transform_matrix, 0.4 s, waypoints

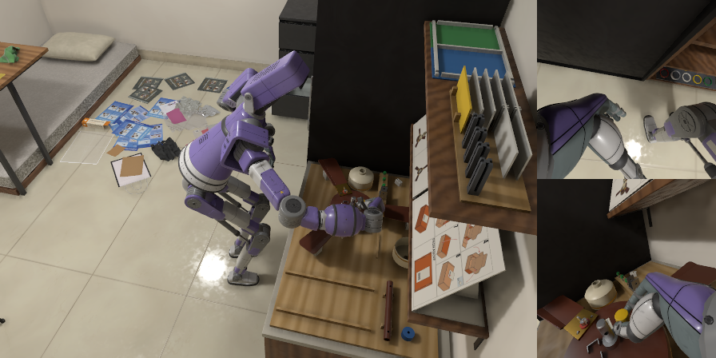R 540 -295 887, -37 66 -65, 87 49 0, 9, tips 20 30 124, 15 63 124, 7 45 63, -11 43 56. L 122 313 519, -59 -53 -61, -65 -12 75, 96, tips 15 12 123, 21 -106 124, 4 -106 125, -13 -107 122. Base. Camera 157 -1440 2181, 0 71 -71, 100 -1 -1
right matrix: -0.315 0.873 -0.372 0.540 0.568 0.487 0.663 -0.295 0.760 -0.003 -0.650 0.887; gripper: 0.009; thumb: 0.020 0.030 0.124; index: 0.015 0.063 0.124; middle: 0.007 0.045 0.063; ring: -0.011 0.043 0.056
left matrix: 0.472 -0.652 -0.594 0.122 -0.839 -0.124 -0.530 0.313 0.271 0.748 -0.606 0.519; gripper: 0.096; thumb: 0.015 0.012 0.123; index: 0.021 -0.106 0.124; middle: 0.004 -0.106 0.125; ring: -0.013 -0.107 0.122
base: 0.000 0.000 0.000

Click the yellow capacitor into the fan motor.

right matrix: -0.307 0.872 -0.380 0.538 0.577 0.488 0.655 -0.295 0.757 -0.018 -0.653 0.873; gripper: 0.000; thumb: 0.018 0.056 0.115; index: 0.019 0.040 0.115; middle: 0.007 0.045 0.062
left matrix: 0.472 -0.651 -0.594 0.122 -0.839 -0.125 -0.529 0.312 0.271 0.748 -0.605 0.519
